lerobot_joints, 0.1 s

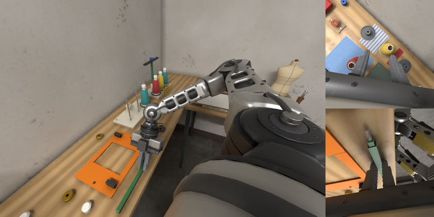R joints 89 75 -116 120 -74 53 108, 305 -220 797, -13 48 -87, -97 -26 0, 11. L joints 127 78 -111 134 -102 100 96, 366 356 1003, 33 33 -88, 71 -71 0, 42. Torso joints 354. Base. Head -52 36. Camera 94 -69 1243, 50 -64 -59, -79 -62 0
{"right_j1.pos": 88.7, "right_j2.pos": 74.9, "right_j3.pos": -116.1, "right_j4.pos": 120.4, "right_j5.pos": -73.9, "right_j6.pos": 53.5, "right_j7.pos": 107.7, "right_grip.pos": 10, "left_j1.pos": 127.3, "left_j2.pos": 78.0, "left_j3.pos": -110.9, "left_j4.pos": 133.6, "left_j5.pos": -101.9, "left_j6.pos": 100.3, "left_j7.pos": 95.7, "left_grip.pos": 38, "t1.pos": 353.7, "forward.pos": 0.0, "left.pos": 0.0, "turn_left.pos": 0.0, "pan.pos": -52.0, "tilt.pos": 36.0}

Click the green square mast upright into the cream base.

{"right_j1.pos": 91.5, "right_j2.pos": 76.5, "right_j3.pos": -113.8, "right_j4.pos": 122.2, "right_j5.pos": -72.2, "right_j6.pos": 57.6, "right_j7.pos": 109.3, "right_grip.pos": 0, "left_j1.pos": 127.3, "left_j2.pos": 78.1, "left_j3.pos": -110.9, "left_j4.pos": 133.6, "left_j5.pos": -101.9, "left_j6.pos": 100.3, "left_j7.pos": 95.7, "left_grip.pos": 38, "t1.pos": 353.8, "forward.pos": 0.0, "left.pos": 0.0, "turn_left.pos": 0.0, "pan.pos": -52.0, "tilt.pos": 36.0}
